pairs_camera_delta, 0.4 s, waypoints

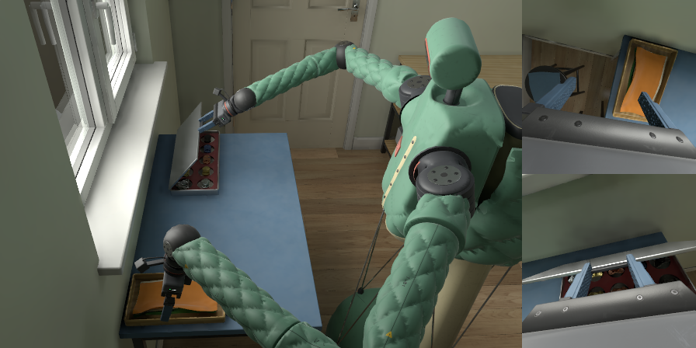R -238 -198 1872, -85 44 29, -6 -63 78, 60. L -241 318 1202, -28 76 59, -5 -63 78, 110. Base. Camera 1217, 2 -78 -63

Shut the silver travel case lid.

R: position x=+2 y=+2 z=+2 rotation rx=+0.0 ry=+0.3 rz=-0.3 grip=-4 | L: position x=+0 y=+0 z=+0 | base forward=+0 left=+0 turn_left=+0.0
